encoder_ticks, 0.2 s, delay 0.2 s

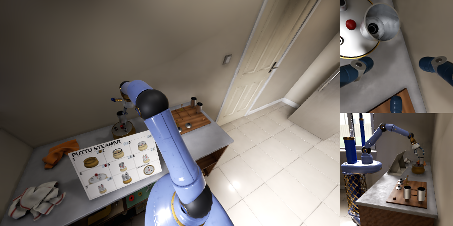R joints -15 34 -6 79 4 39 55, 698 113 255, 46 7 -89, 61 -75 26, 69, tips 0 -43 147, 37 21 147, -37 21 147. Torso joints 595. Base. Camera 16 117 785, 66 -31 -68, -42 -91 0
1883,2440,1975,2947,2098,2492,2675,69,0,-43,147,37,21,147,-37,21,147,595,0,0,2048

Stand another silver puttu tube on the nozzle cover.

1944,2420,1970,3037,2122,2382,2648,69,0,-43,147,37,21,147,-37,21,147,595,0,0,2048
